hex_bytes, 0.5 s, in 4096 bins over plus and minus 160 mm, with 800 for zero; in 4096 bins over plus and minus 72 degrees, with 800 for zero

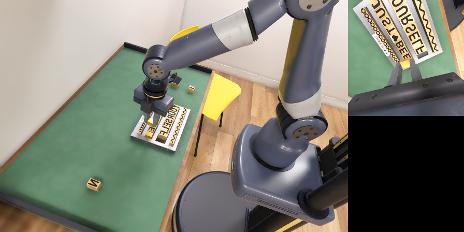R 8 542 468, 0 100 0, 87 0 -48, 21. Base. Camera 627, 11 73 67, 99 -15 0

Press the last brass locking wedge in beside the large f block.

781A328C67FE8026E6E39800800800
